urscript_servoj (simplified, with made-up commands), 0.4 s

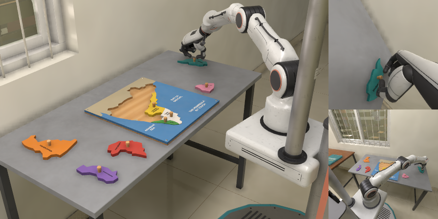R joints 30 67 46 -145 -34 117, 846 -405 31, 10 -36 -93, 96 27 0, 14, tips 24 41 154, 25 91 156, 9 62 105, -14 58 93, -30 55 84. Torso joints 470. Base. Camera -514 1162 870, 62 -61 -49, -70 -71 -1
servoj([0.5225, 1.1652, 0.7982, -2.5314, -0.5972, 2.0487])
rq_move(229)
set_thumb([0.024, 0.041, 0.154])
set_index([0.025, 0.091, 0.156])
set_middle([0.009, 0.062, 0.105])
set_ring([-0.014, 0.058, 0.093])
set_little([-0.030, 0.055, 0.084])
set_torso([0.470])
set_base([0.000, 0.000, 0.0000])

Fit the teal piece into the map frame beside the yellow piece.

servoj([0.5225, 1.1841, 0.8013, -2.5183, -0.5709, 2.0179])
rq_move(243)
set_thumb([0.024, 0.046, 0.154])
set_index([0.025, 0.086, 0.156])
